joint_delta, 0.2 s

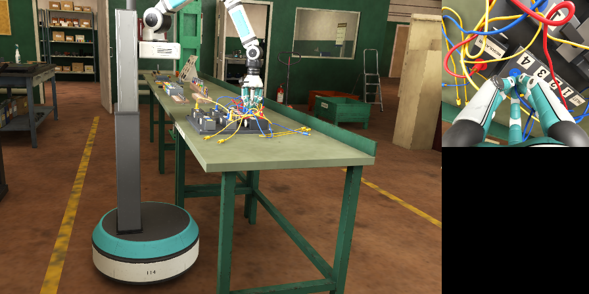R joints 34 49 103 1 28 -107, 491 -286 975, 0 0 -100, 29 96 0, 6, tips 0 -10 147, 11 -3 148, 7 9 148, -7 9 148, -12 -3 148. Torso joints 893. Base. Camera -137 -2013 1259, 26 93 -26, 97 -26 4

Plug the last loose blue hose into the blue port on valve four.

R500503499500498500494t500502499i497501498m498498498r502498498l503501498 B500500500
